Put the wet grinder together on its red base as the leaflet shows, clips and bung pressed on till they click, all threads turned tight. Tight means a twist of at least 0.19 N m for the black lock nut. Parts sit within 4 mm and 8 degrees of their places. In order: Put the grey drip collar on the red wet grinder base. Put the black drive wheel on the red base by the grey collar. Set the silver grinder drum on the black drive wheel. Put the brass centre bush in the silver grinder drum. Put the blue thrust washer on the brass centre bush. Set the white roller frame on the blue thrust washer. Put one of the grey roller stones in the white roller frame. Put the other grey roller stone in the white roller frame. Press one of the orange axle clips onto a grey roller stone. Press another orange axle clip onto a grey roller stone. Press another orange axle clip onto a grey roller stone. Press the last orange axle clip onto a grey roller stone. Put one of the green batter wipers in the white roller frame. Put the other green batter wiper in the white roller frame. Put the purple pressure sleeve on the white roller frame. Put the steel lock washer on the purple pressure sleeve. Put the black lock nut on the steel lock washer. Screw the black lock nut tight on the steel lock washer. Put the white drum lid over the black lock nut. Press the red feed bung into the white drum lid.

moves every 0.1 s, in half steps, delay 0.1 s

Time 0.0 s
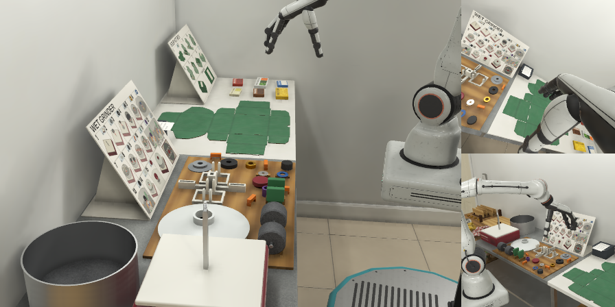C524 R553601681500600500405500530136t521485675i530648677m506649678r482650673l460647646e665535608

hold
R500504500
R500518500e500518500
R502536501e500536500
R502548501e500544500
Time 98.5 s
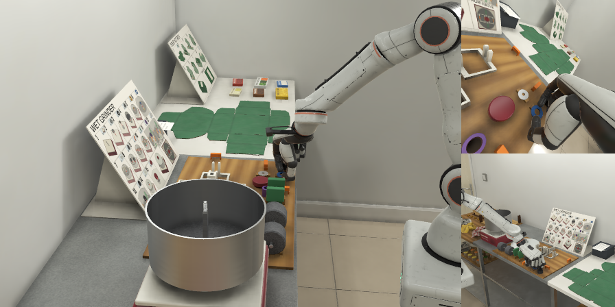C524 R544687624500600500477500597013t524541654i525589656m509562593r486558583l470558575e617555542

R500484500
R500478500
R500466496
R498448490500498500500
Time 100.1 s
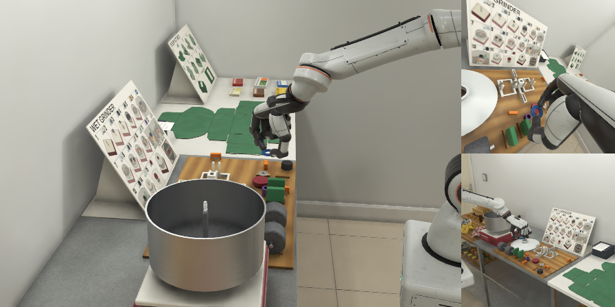C524 R526647577500600501442499581014t525541654i525589656m509563592r486560582l469559574e643550521

R465468400498474499500
R466466398496474498500
R466466398496476500500
R464466402496476500500
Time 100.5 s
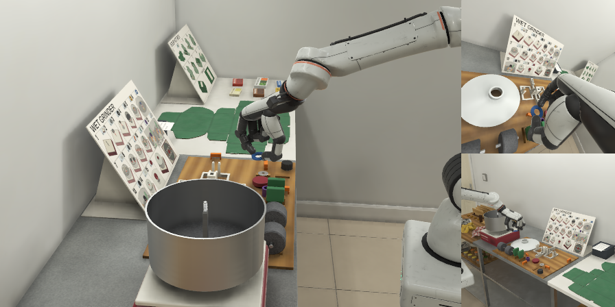C524 R518640555501600502428499569014t525541654i525589656m509563592r486560582l469559574e645550521

R466468403496476500500
R466468403497476501500
R466468403497476501500
R465468400496476500500
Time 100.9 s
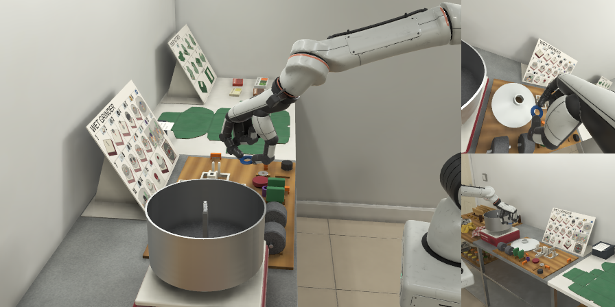C524 R510633534500600502417499556014t525541654i525589656m509563592r486560582l469559574e642550522

R465466400496474500500
R466466403498476499500
R466468403497476501500
R465472400497474501500
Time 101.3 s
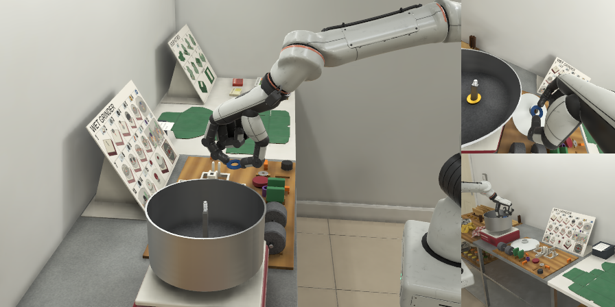C524 R502626512501600502408500540013t525541654i525589656m509563592r486560582l469559574e635550521

R465474400497476501500
R464478397497476501500
R466490403497476501500
R470506413497478501500
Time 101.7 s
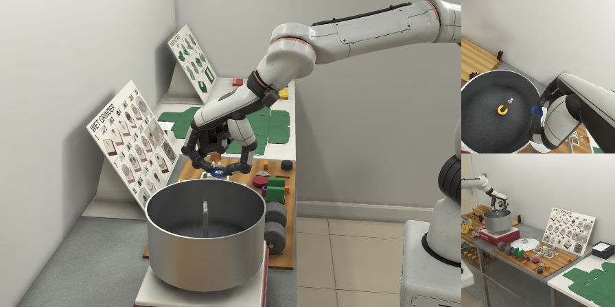C524 R494621490501600502403500522013t525541654i525589656m509563592r486560582l469559574e625551517

R477520434497484501500
R488528464497490503500
R495522487
R501510498
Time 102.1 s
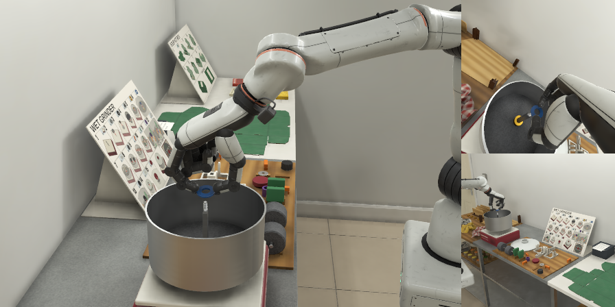C524 R489625478500600502401500512013t525541654i525588656m509563592r486560582l469559574e620552514

hold
hold
hold
hold
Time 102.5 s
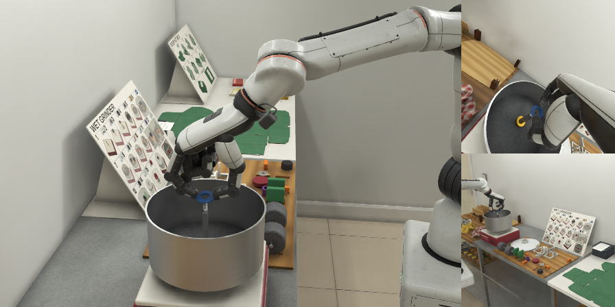C524 R489626478500600501401500512013t525541654i525588656m509563592r486560582l469559574e620552514

hold
R501498503
hold
R503498503
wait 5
R500498504483500490500
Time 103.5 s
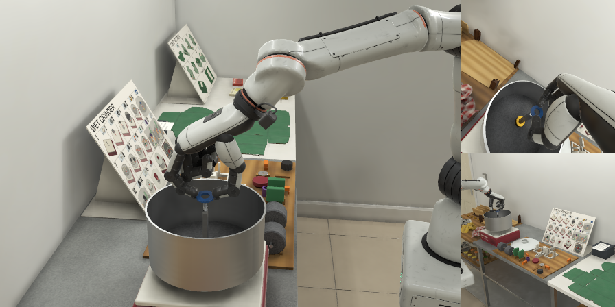C524 R489626478500600501401500512013t525541654i525588656m509563592r486560582l469559574e620552515

R498500508469502481500
R498508508478502485500
R501518503
R502524501
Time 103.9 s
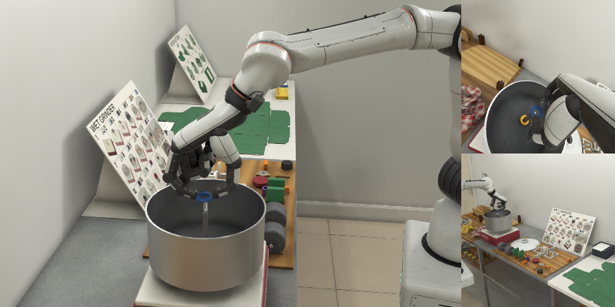C524 R489628478509599486401511512013t525541654i525588656m509563592r486560582l469559574e617553515

R503526503499500502500
R501524503
R504520502
R502510501
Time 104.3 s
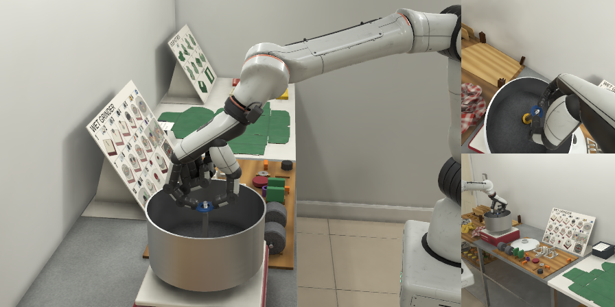C524 R489633478509599486401510512013t525541654i525588656m509563592r486560582l469559574e617553515

hold
hold
hold
R504512502507500503500
